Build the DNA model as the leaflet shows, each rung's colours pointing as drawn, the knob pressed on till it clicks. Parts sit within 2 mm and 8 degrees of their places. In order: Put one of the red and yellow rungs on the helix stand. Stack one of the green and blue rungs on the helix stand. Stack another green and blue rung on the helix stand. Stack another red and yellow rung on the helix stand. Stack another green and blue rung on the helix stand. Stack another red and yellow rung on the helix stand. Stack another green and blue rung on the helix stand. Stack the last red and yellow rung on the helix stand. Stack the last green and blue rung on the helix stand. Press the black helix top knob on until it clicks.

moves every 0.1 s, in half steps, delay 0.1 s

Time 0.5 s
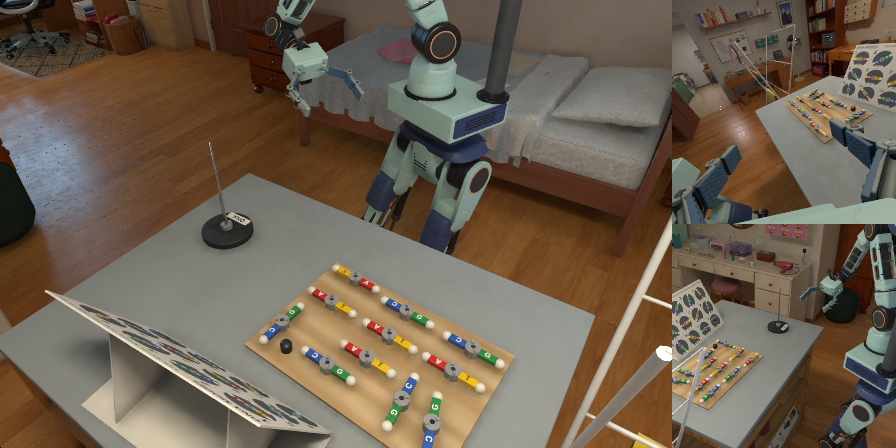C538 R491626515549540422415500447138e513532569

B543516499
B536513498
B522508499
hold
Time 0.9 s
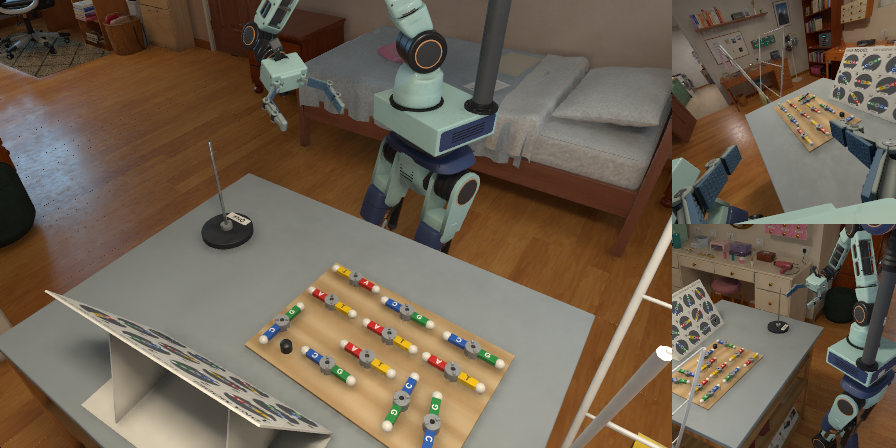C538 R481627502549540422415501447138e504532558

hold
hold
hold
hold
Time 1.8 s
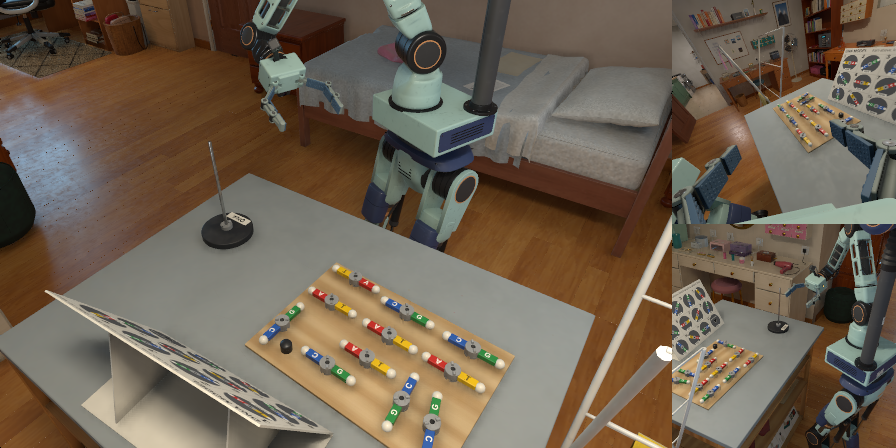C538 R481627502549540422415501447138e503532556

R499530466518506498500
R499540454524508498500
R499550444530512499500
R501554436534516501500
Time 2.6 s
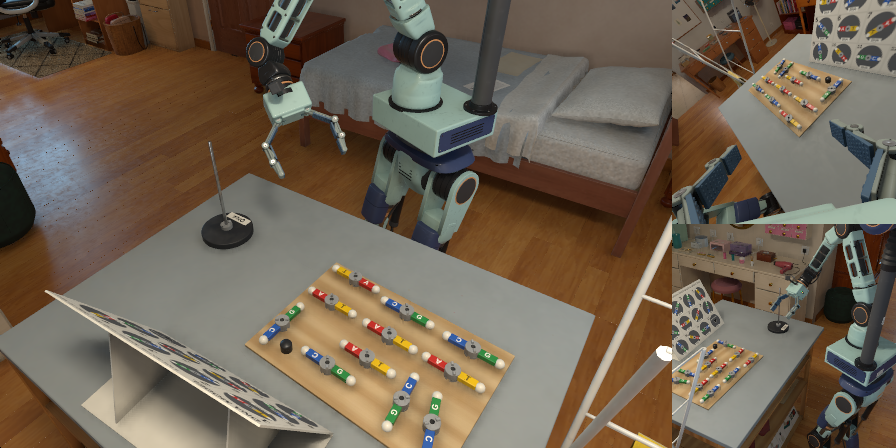C538 R481647477534570437406520472138e511531541

R508542420528538511500
R510534422524542516500
R514522424518544516500
R521510428510544518500
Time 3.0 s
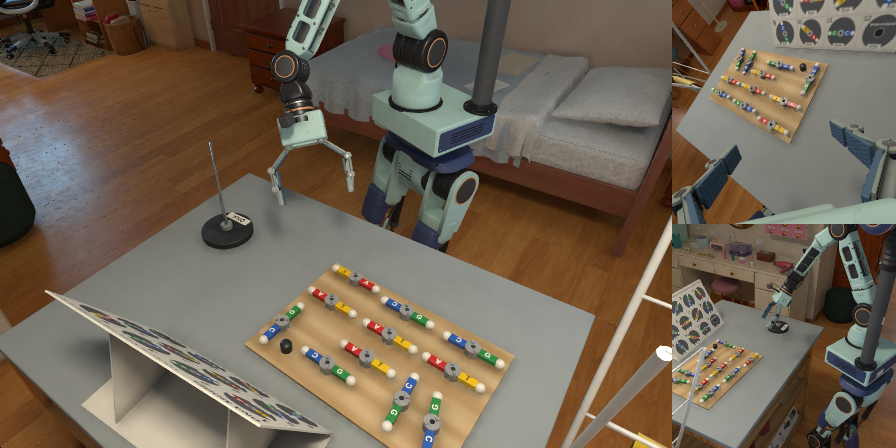C538 R483656462514583446401516500138e518530535

R523500434504544518500
R527492439500544518500
R529484445494540516500
R531478453490536514500
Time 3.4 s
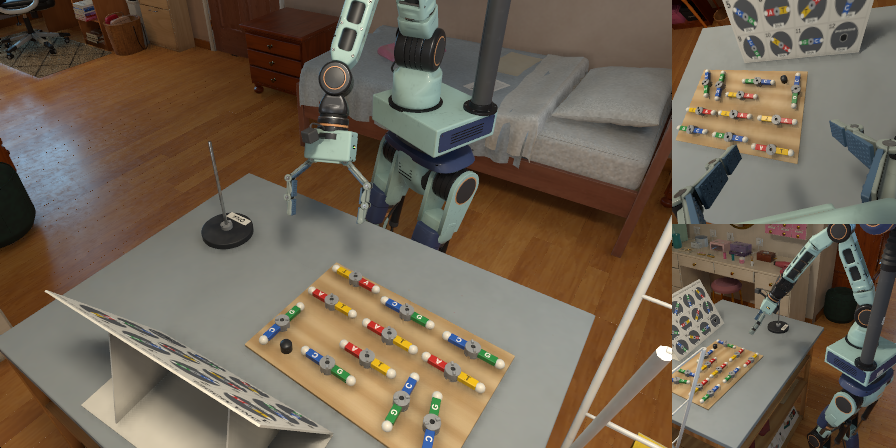C538 R489656446483585450407502537138e532529528

R529474463488530512500e536496495
R529472467486526510500e534496497
R527474473486522508500
R522478482490516506500
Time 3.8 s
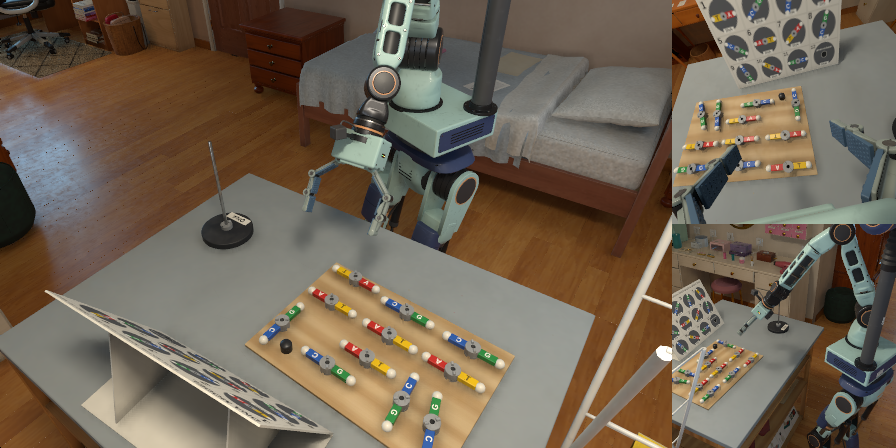C538 R495652439466579449416499555138e537528527

R516484488492510504500
R510490492494506504500
hold
hold
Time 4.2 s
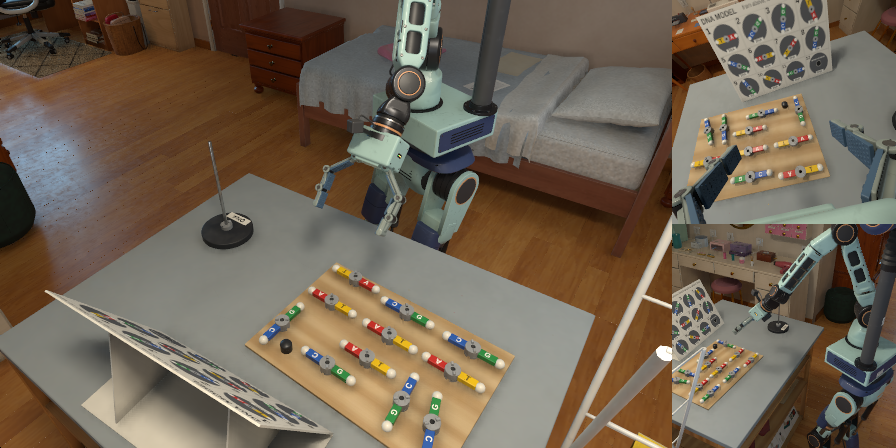C538 R499648436458574448422500563138e540528527

hold
hold
R508512486
R515526470
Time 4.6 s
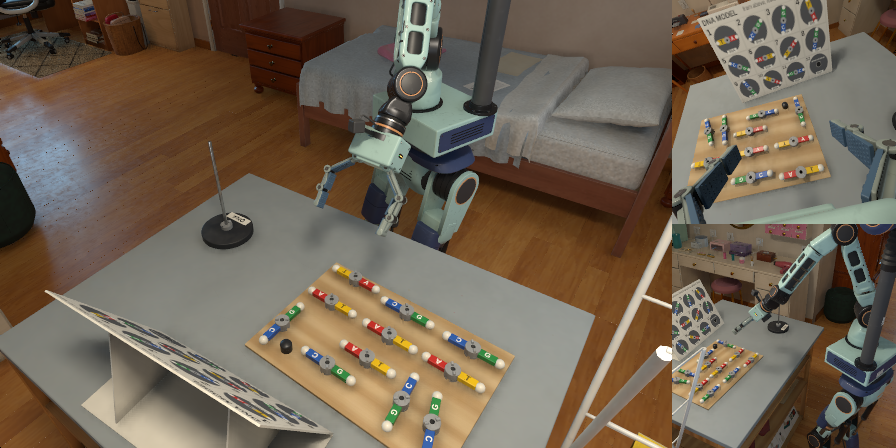C538 R499648436458574448422500563138e540528527

R523542452
R527550441e507540432
R533558431
R538562423
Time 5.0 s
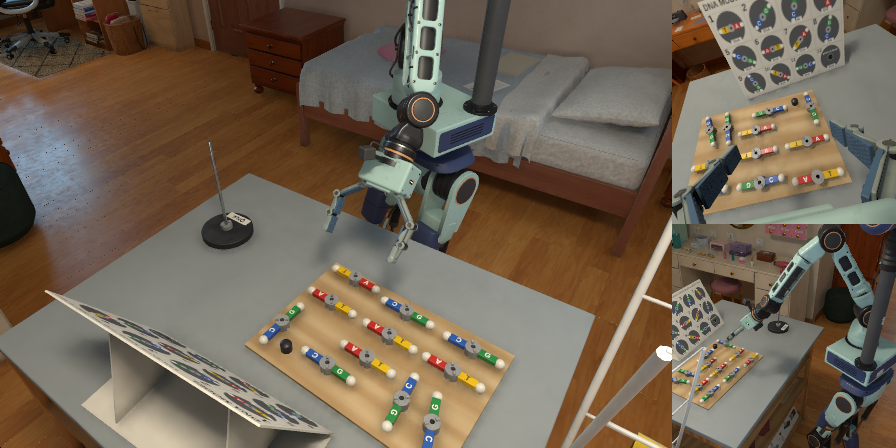C538 R505658424458574448422500563138e541534515

R536564423
R538562423
R531558429
R523556436498498500500
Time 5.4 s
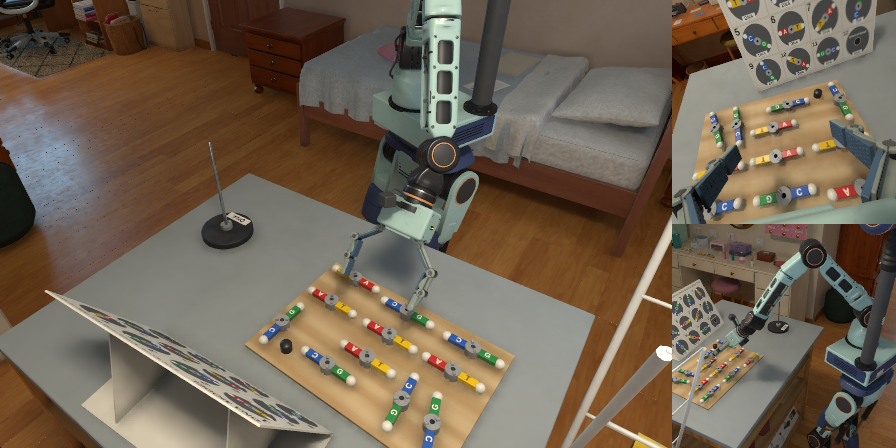C538 R514674406458575449422500563138e544552496

R509550446
R499544456
R493532468
R492524480500498500500
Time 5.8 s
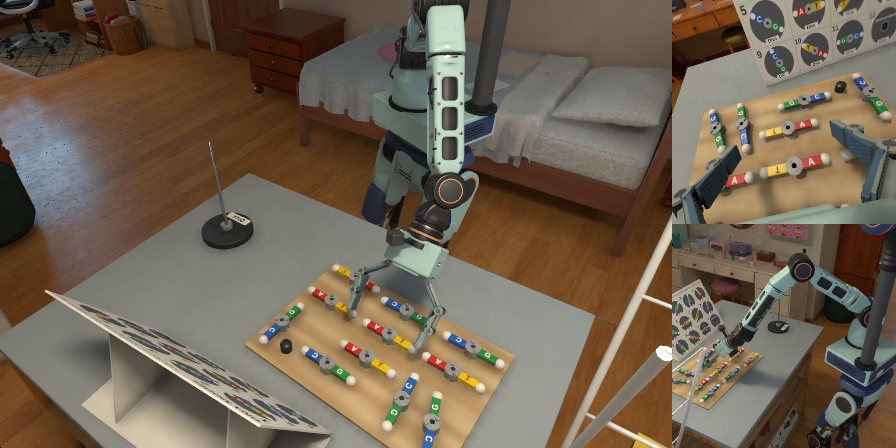C538 R514683397458575448422500563138e543561489

R494512490
hold
hold
hold
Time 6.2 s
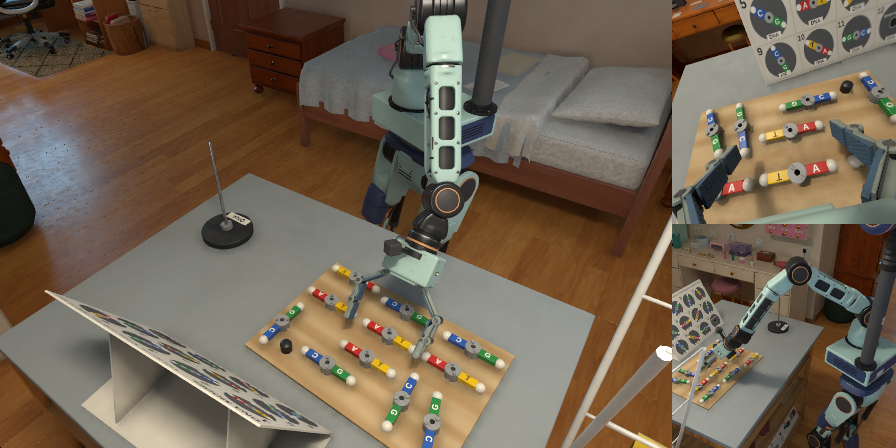C538 R513685395458575448422500563138e543565487

R488512502500502500500
R478522502500504500500
R476528496
R482526488
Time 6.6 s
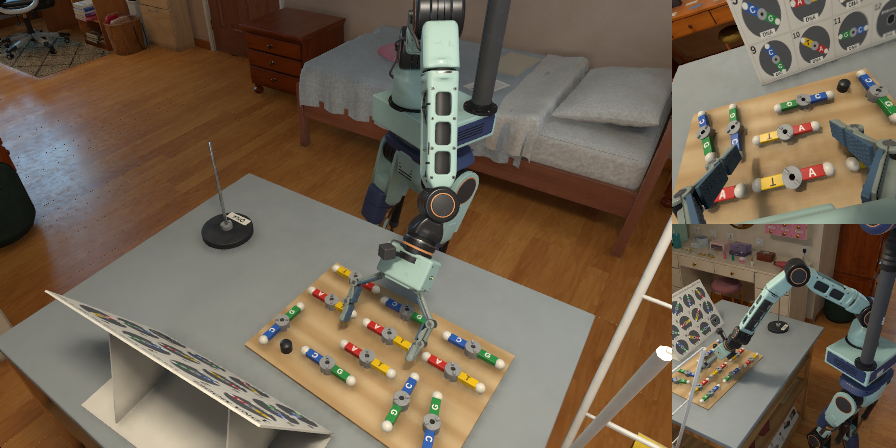C538 R510689395457575449423500564138e542566486

R486524486e502528486
R488520484e504524488
R492518486e498522490
R490516488e494518492
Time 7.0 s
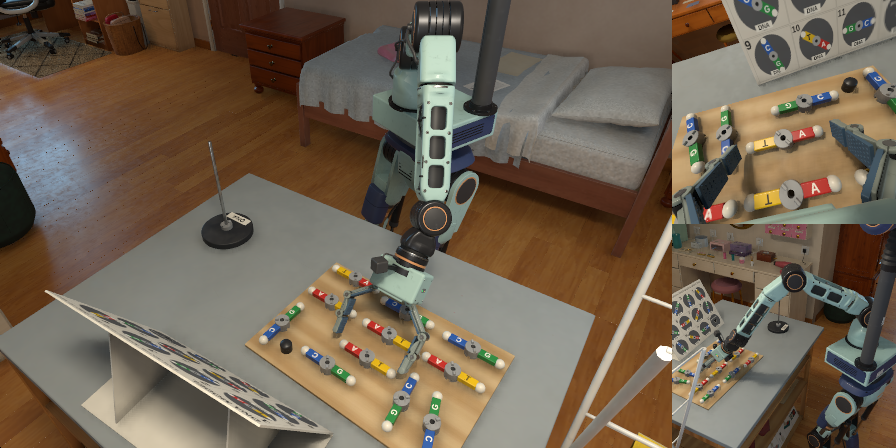C538 R507694392458575449423500564138e541572483

R492512492e496514494
R496508494e498510496
Re498506498
R500500498
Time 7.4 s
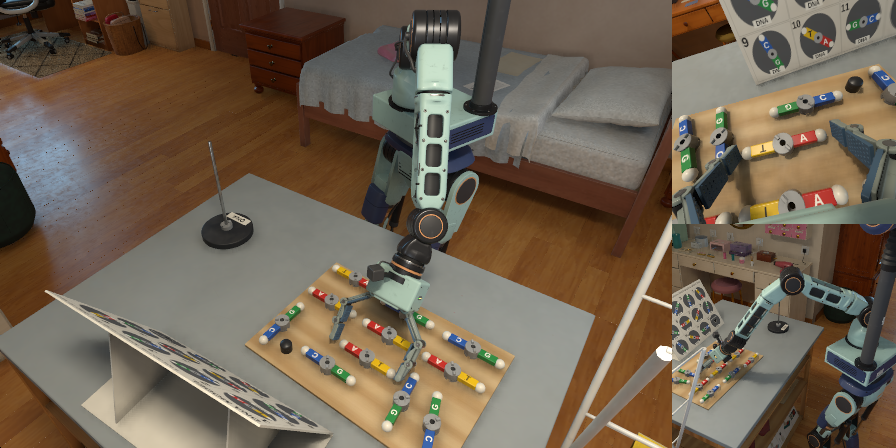C538 R506696391457575449423500564138e540575482

hold
R500500498498500500474
R500500500
hold
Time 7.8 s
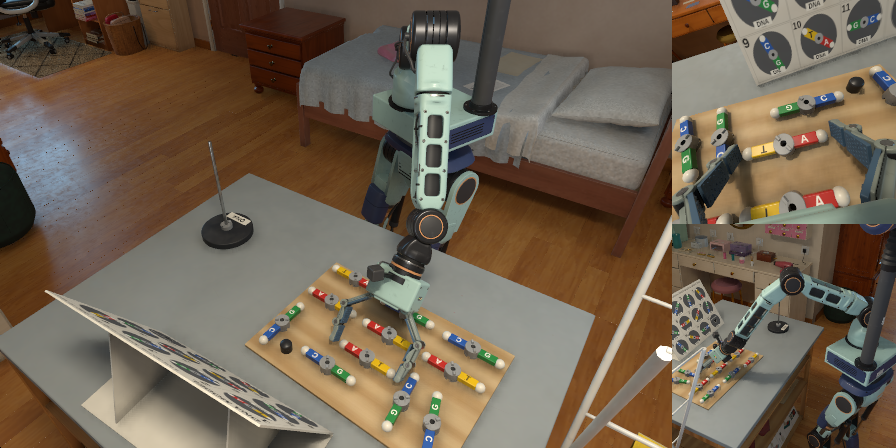C538 R506696391457574448423501564128e540576482

hold
hold
hold
R500496500
R500480500
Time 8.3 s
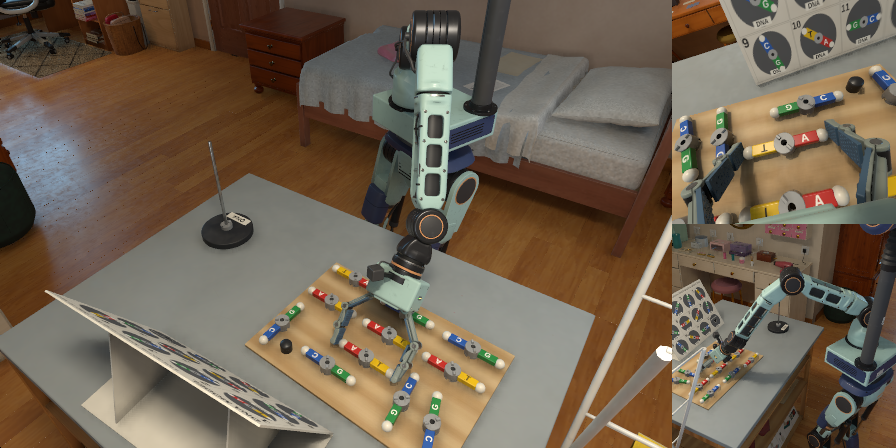C538 R506696391457574448423501564127e540575482

R498462500
R494440506
R484426512
R467422529
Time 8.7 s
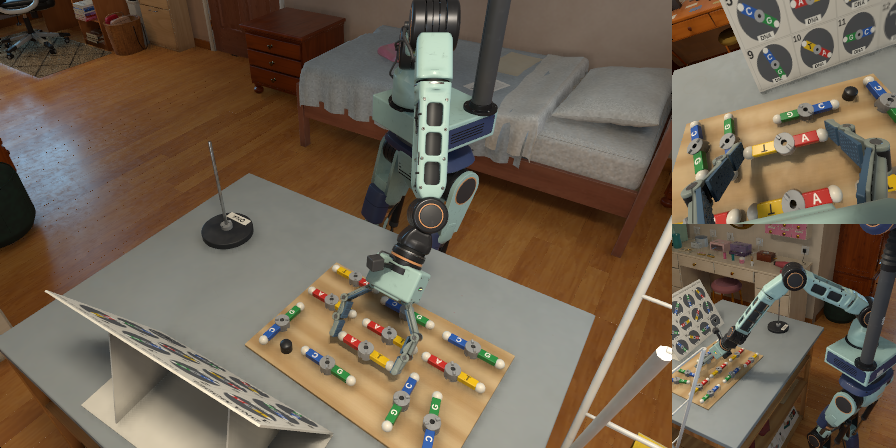C538 R505688391457574448423501564127e540569484

R451426543
R439432551
R435442555502500500500
R431448557
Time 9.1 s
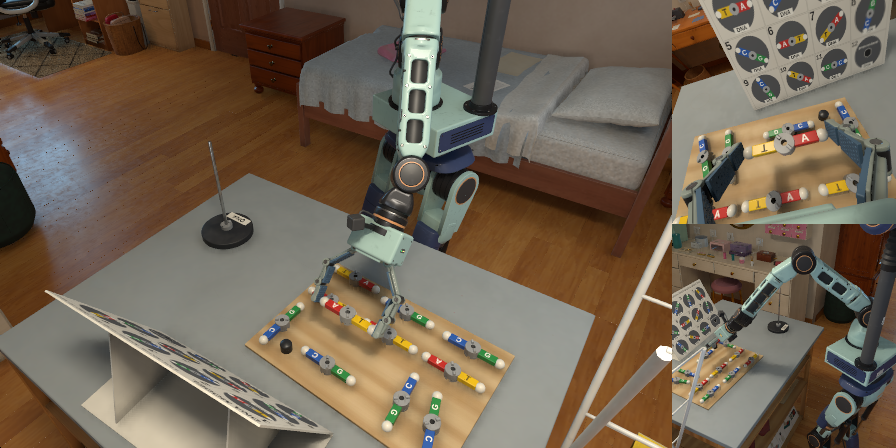C538 R494670401458574448423501564127e534552497

R429450561
R429452565
R433454567
R437454569502500500500
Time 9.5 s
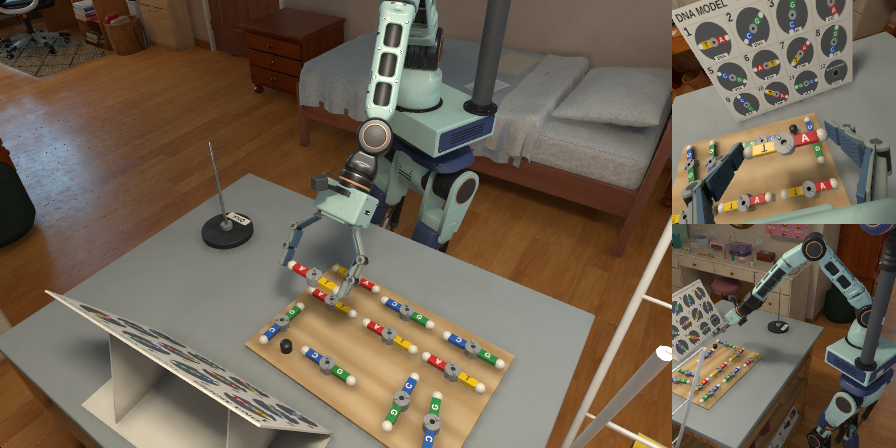C538 R480660412458574448422500563127e529544506

R441452573502498500500
R447454575
R450454579
R454454583500500500500
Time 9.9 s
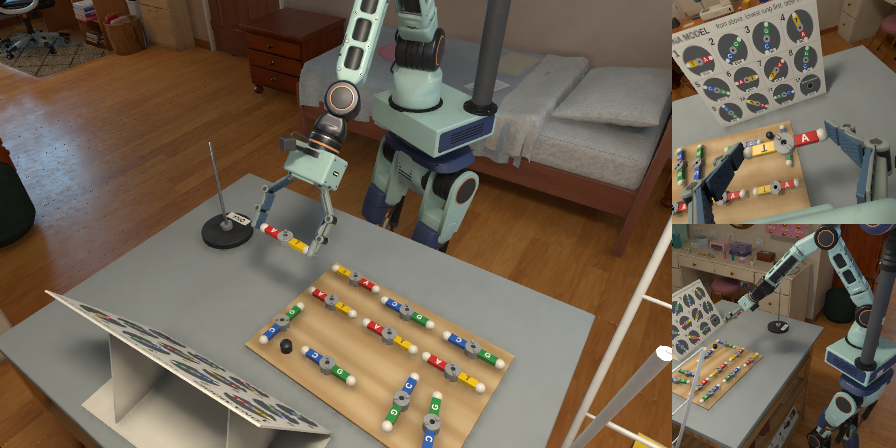C538 R467649427458574448422500562127e526535519

R460454585500498498500
R464454587
R466456589
R468460591e517476562
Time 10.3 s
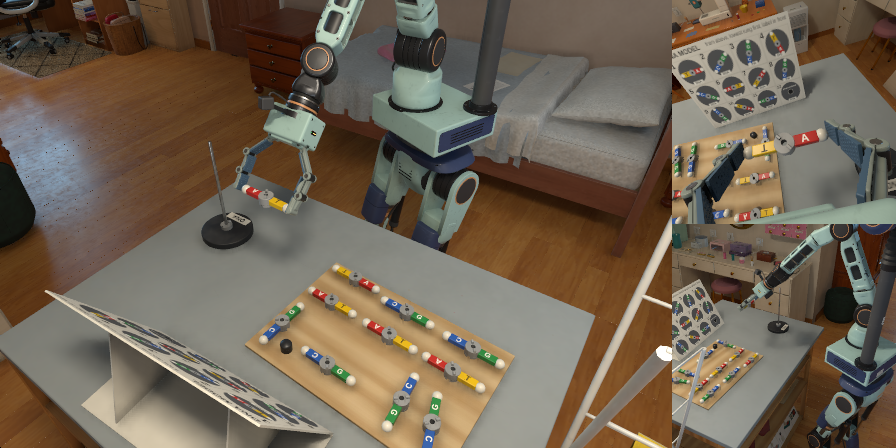C538 R457637448459574447421500561127e528526538

R466464591502498500500e515480560
R462468593e515484552
R460474591e513488544
R454482591500500500500e505494534
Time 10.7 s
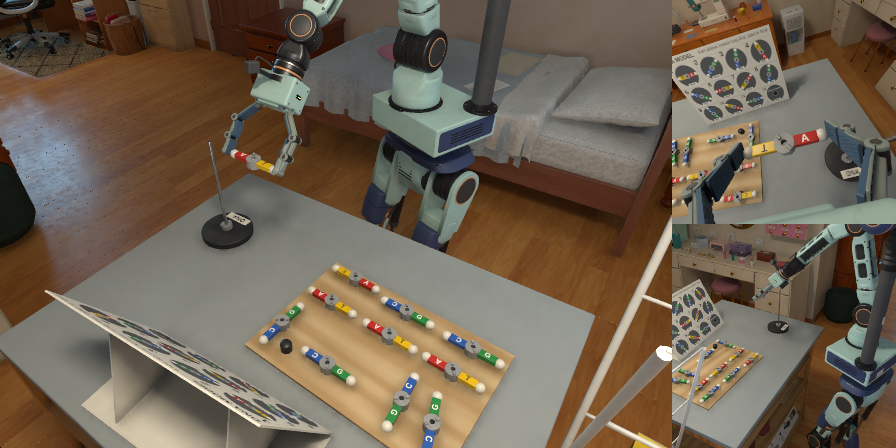C538 R450629465460574447420500560127e530522548

R452490587
R452496579
R455502569500500500500
R459506559
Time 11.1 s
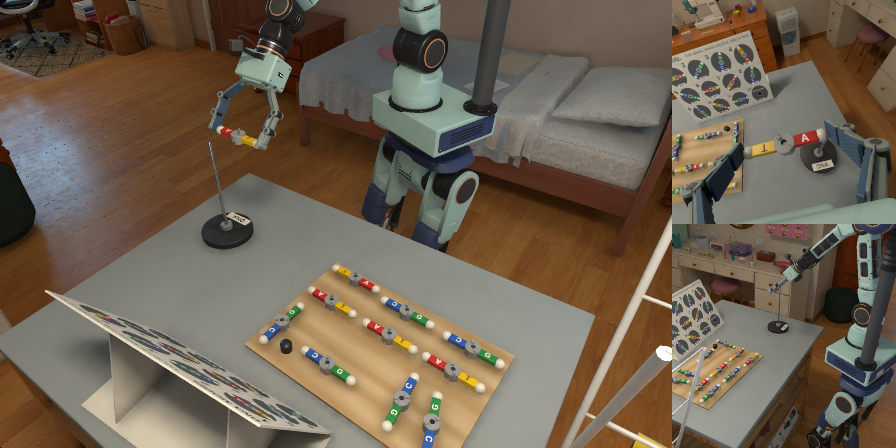C538 R439626485460574446420500560127e530522554

R465506547
R473506537
R481508526
R488504514
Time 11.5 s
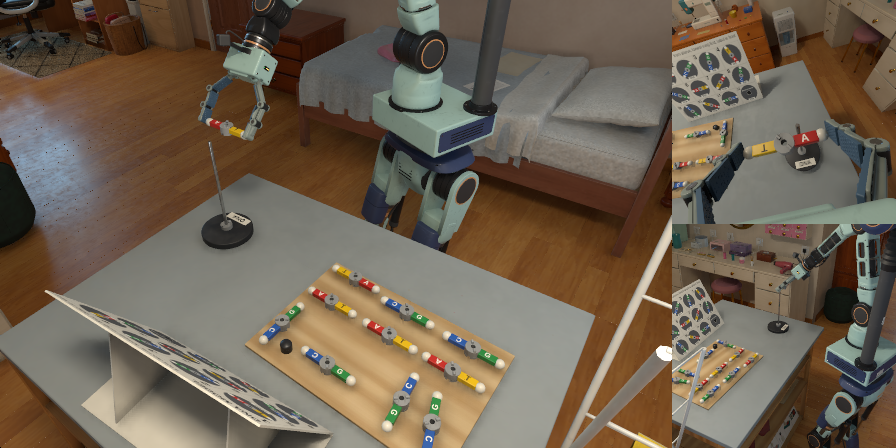C538 R432628495460574446420500560127e526522554

R496500504
hold
R500500500
R496500498
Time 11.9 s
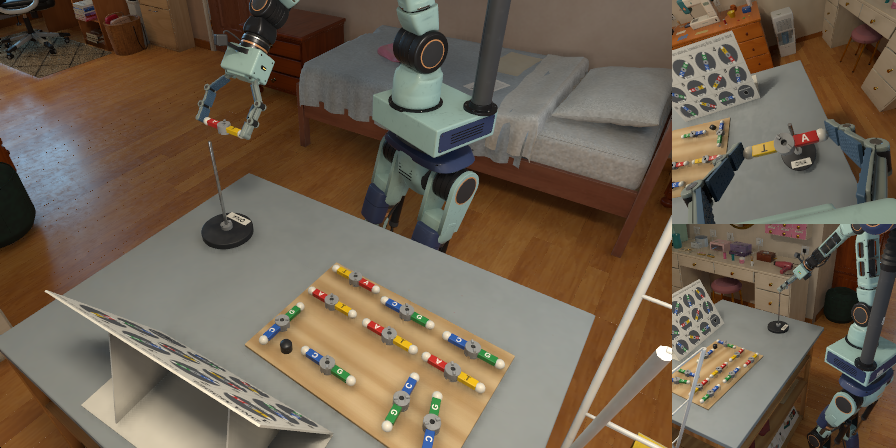C538 R430628497460574446420500560127e525523554

R484502490
R474504481500498500500
R468504477
R468502479
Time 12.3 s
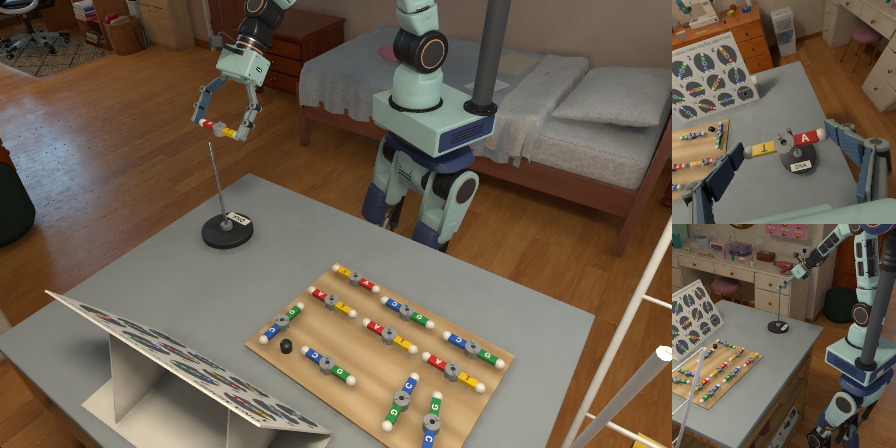C538 R427629495460574446420500560127e522524553

R478504484
R488506490
R496508496
R498510500
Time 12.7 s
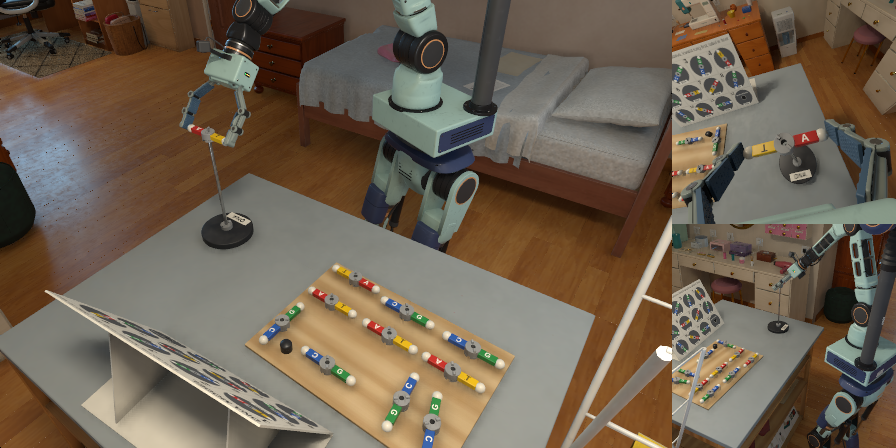C538 R422630491460574446420500559127e517526550

R500512500
R500514500
R500516500
R500516500
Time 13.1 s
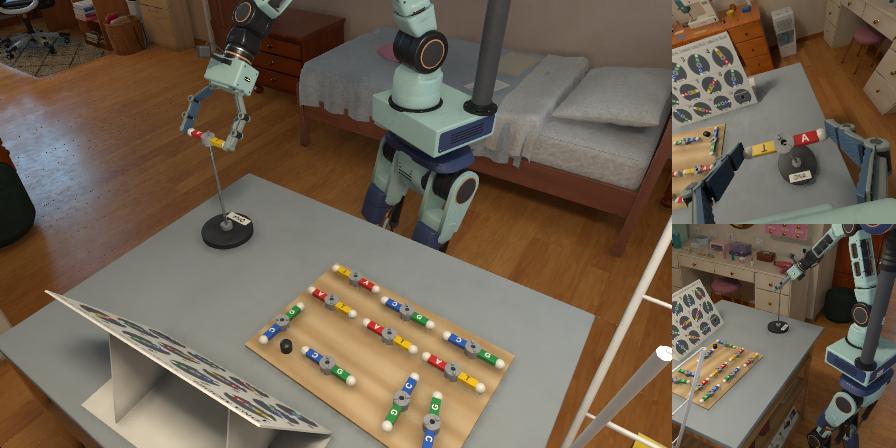C538 R422632491460574446420500559127e516527549

hold
R500504500
hold
hold
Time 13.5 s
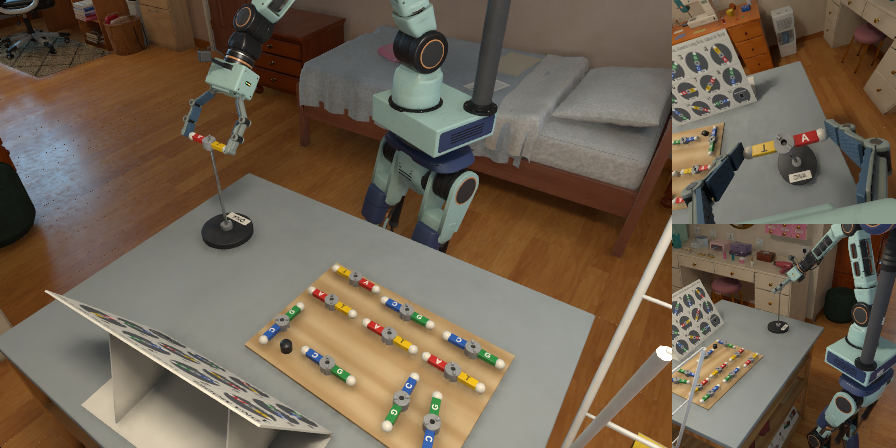C538 R422635491460574446420500559127e515527549

R500520500
R498544500
R498566498
R498580498
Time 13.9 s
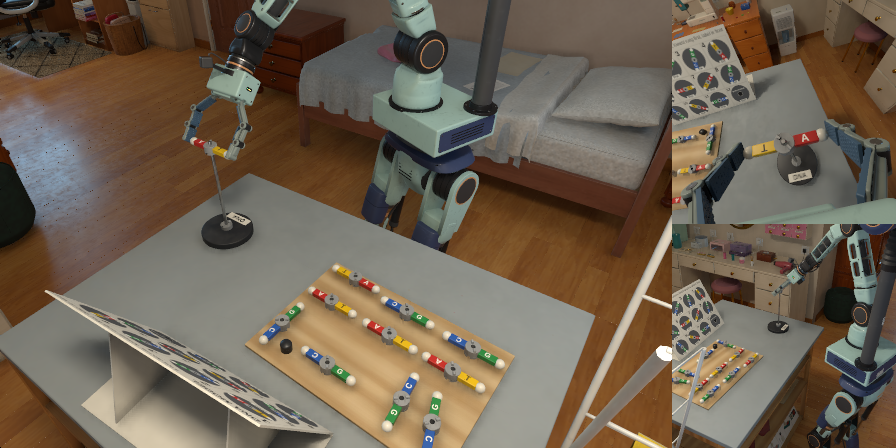C538 R422639491460574446420500559127e512529548

R498590498
R496592498
R496584498500500502500e449542469
R496578498e455544465
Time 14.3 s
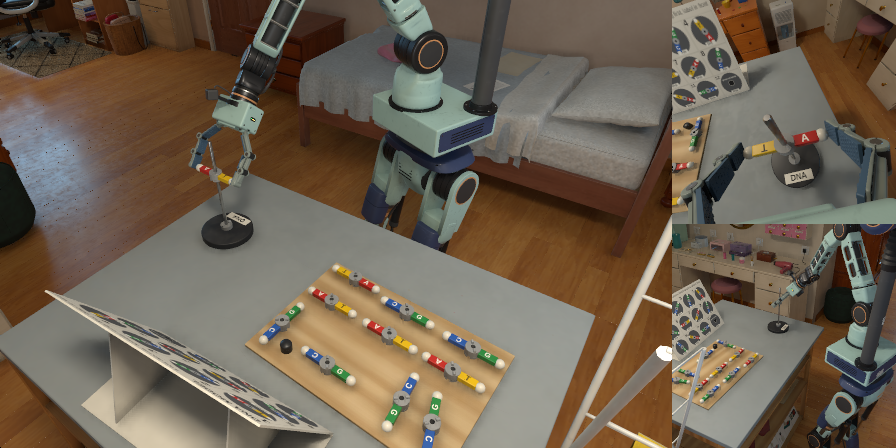C538 R422658491461574446420501559127e500536545

R496572498e459544467
R496566498e463542471
R496560498e467540473
R494554498e471540475
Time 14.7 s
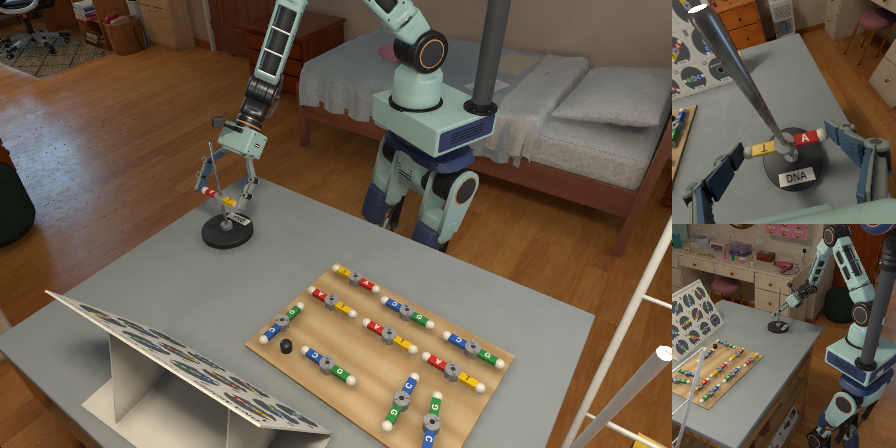C538 R422675491460574446420500560127e491545538

R494546498
R494540498
R494534498
R494528498
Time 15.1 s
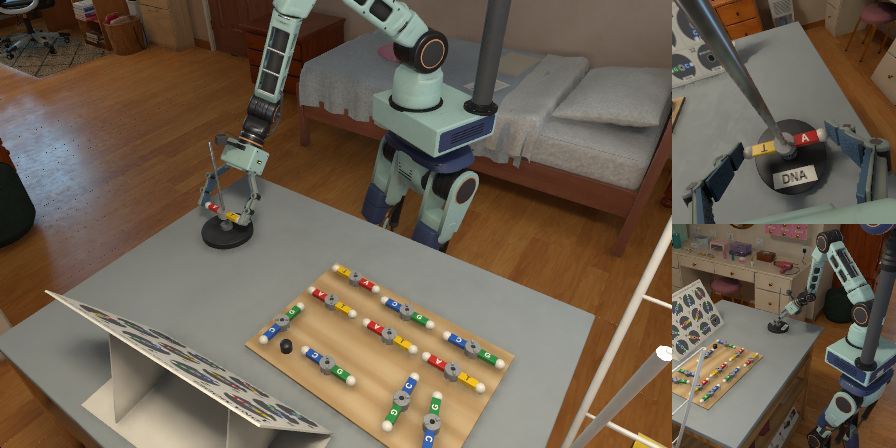C538 R422686491460574446420500559127e485553534

R494522498
R494516498
R494508498
hold
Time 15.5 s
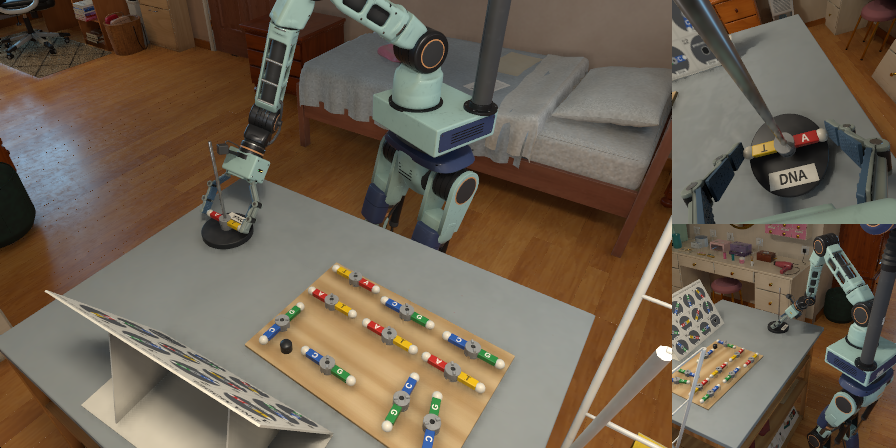C538 R422691491460574446420501559127e482557532

hold
R494502498502498500511
hold
R496502498500500502500
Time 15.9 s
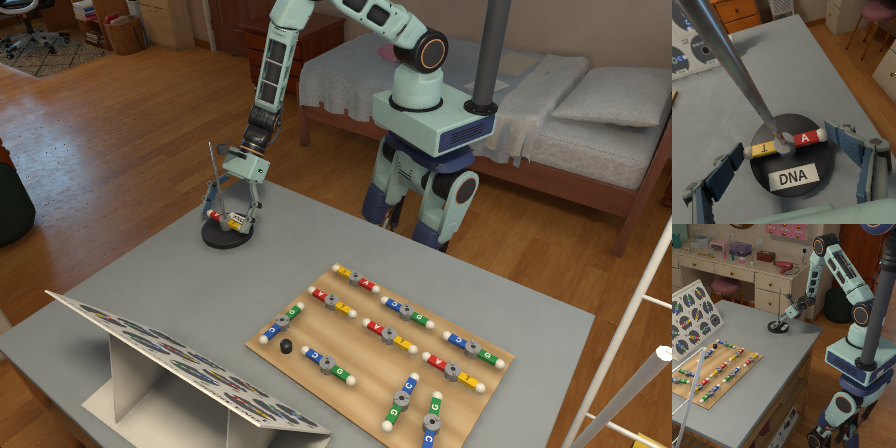C538 R422691491461574446419500559128e482557532

R500500500
R502488504
R504470508
R520456512500498498500
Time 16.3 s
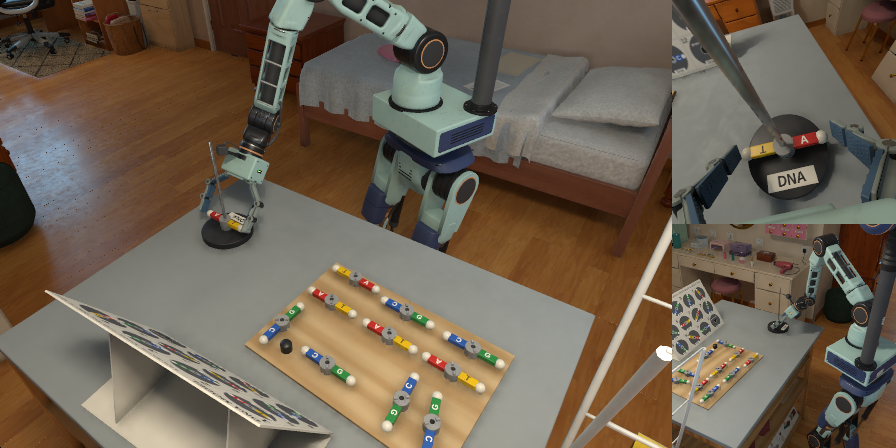C538 R422690491460574446419500559138e483557532

R542450517502494498500
R566456521504488496500
R590470520508484494500
R602484520510480494500
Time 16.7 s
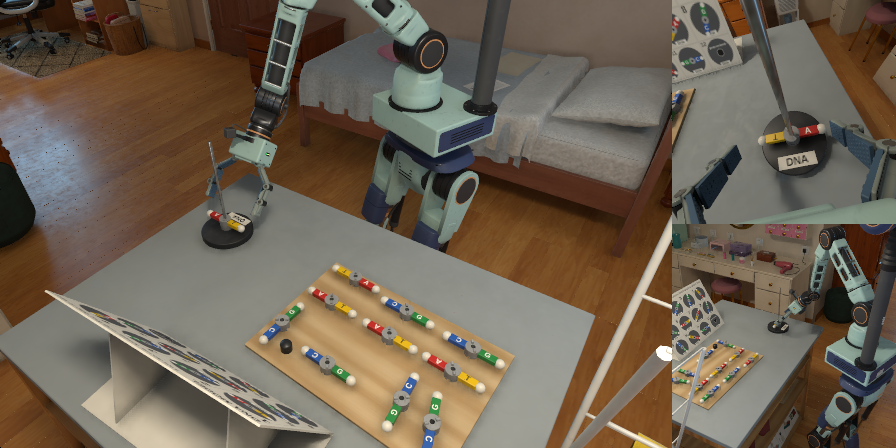C538 R433680496465576446416500554138e493544538

R608492518512476492500
R610496518512474492460
R608500518514470492460
R608502514514466492460
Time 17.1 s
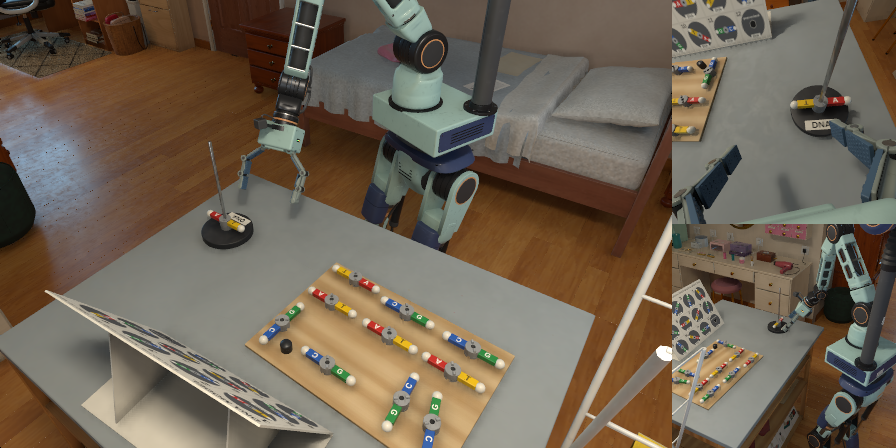C538 R456678501478582448408499538133e501536541

R604500508514464494460
R598500502514464496460
R594502492512464498460
R588502480508462498460
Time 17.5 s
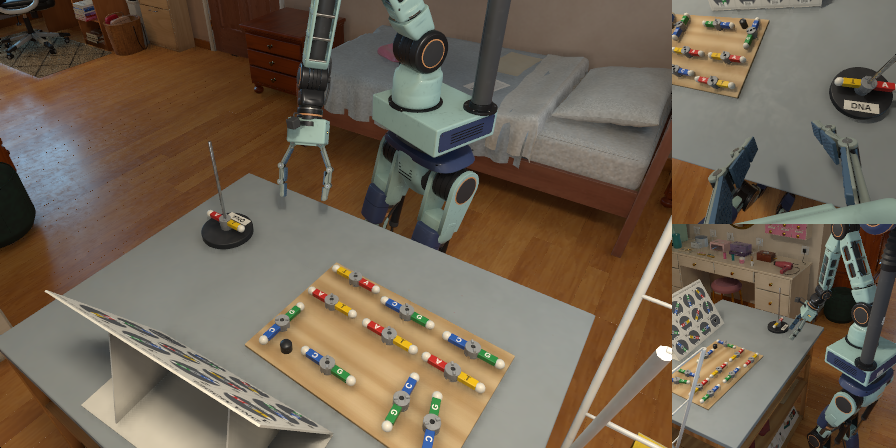C538 R476677503492587452401499516086e507532542

R581500470506462498460
R575500458506462498469
R567500447504462498500
R557498435502462498500
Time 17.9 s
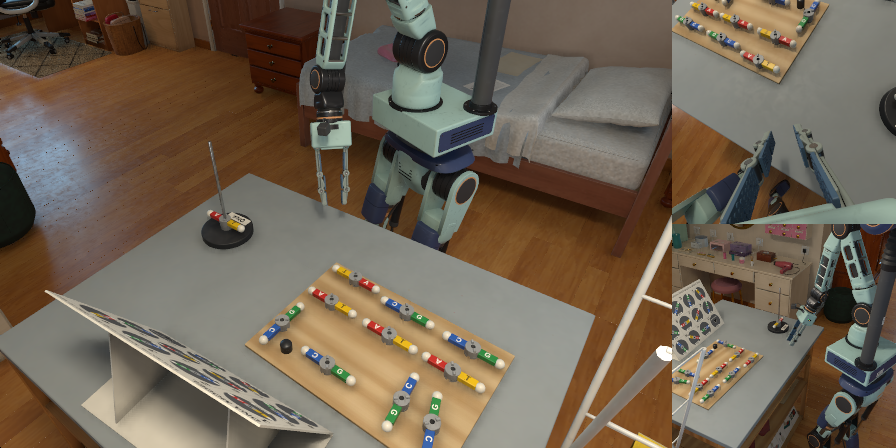C538 R494677496505590456401499487028e513530539

R549500429500462498500
R538500419498462498500
R530498409496462498500
R524498404494464498500
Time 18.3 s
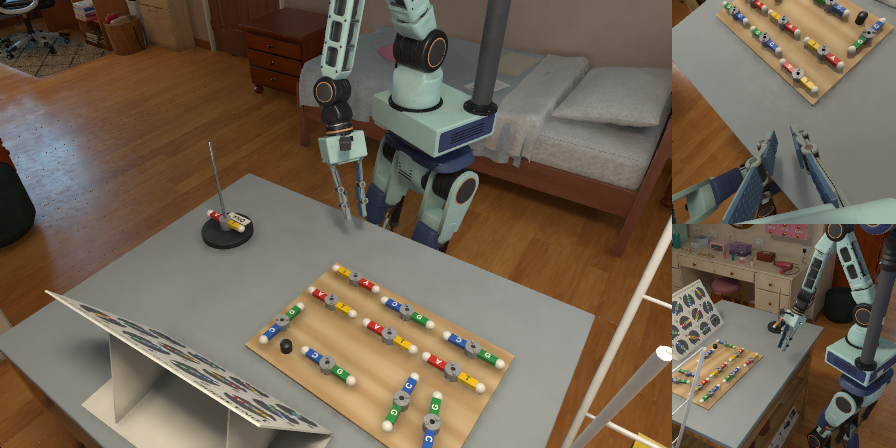C538 R505677481518590460409500459026e515532532

R520500400494466496500
R520500398494468496500
R520502396494474496500
R520506402496478496500
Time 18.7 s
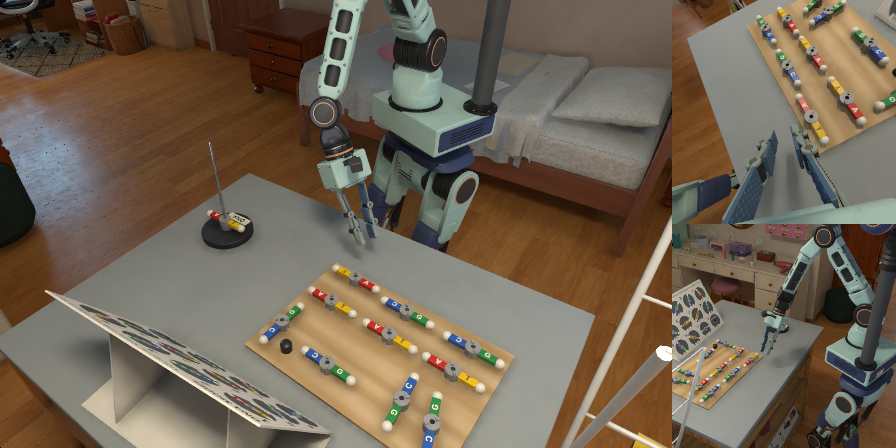C538 R510677458531588463423500436026e515539519

R518510410496482498500
R516514422496486500500
R517518438498490500500
R515520452498492500500
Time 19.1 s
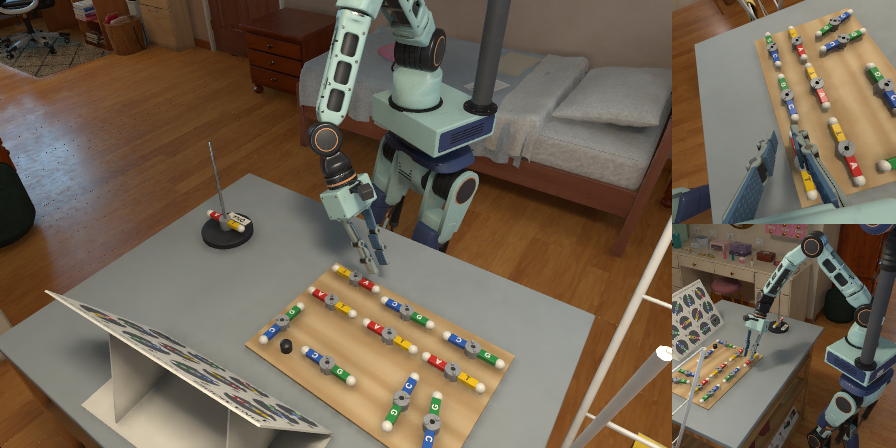C538 R515679438538587467433501426026e515548507

R513522466498494502500
R510516482
R504508494
hold
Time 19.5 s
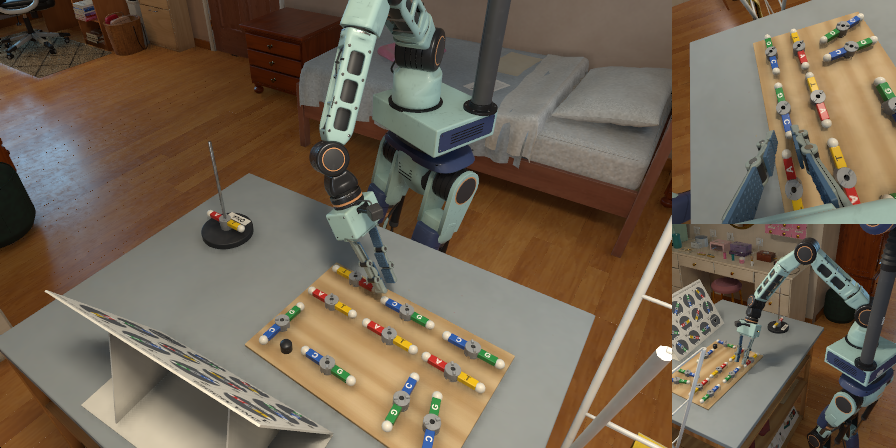C538 R518683430539587469437500422026e516554501

R500500500500500500500
hold
hold
R504510490
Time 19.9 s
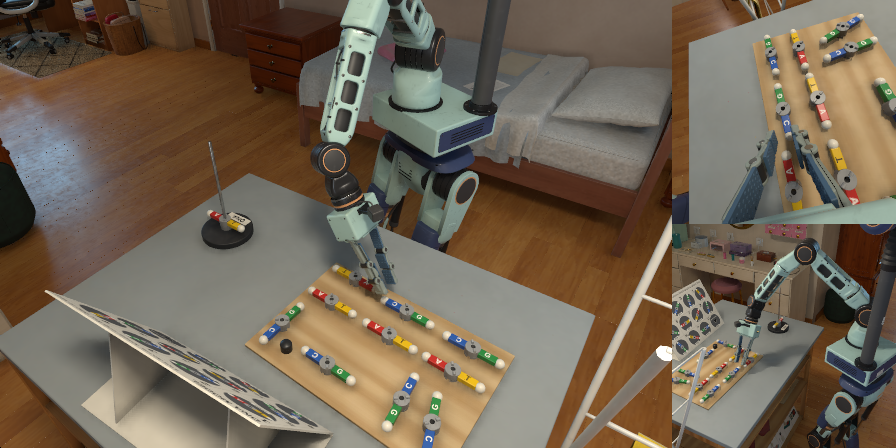C538 R518684430539587468437500423026e516554501

R508518480
R510524480
R510524484
R510524490
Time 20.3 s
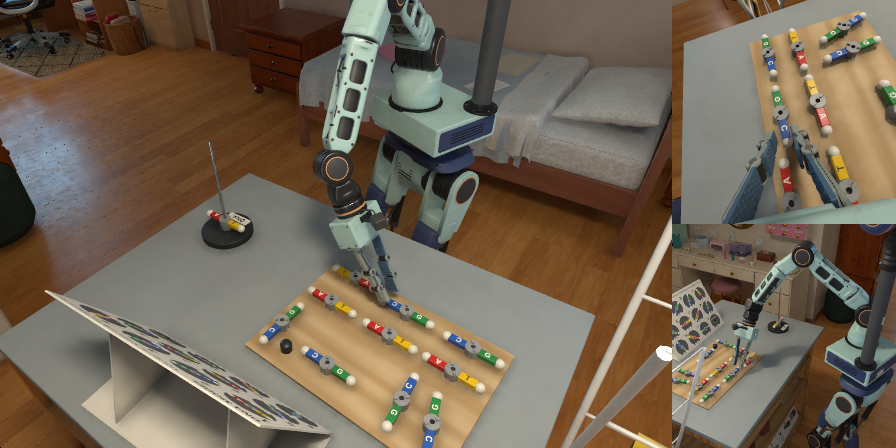C538 R519687427539587469437500423026e516557499

R510520492
R508516496
R506510496
R502504498
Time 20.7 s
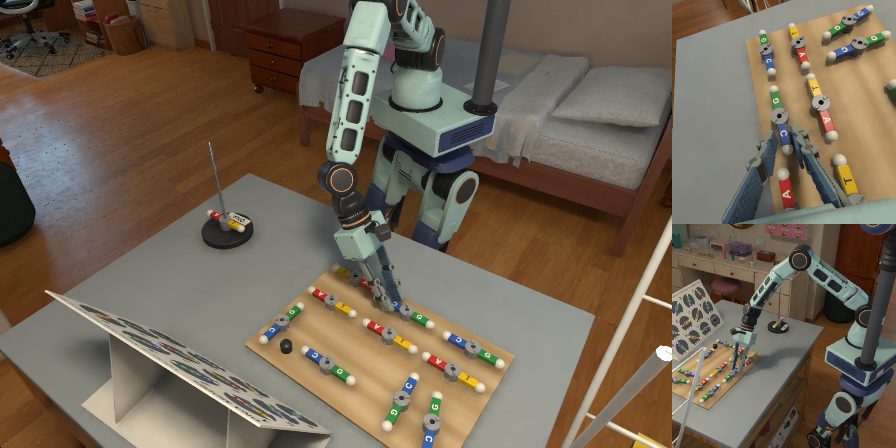C538 R522692425539587469437500423026e516561496

hold
R500500500500500500474
R500500500
hold
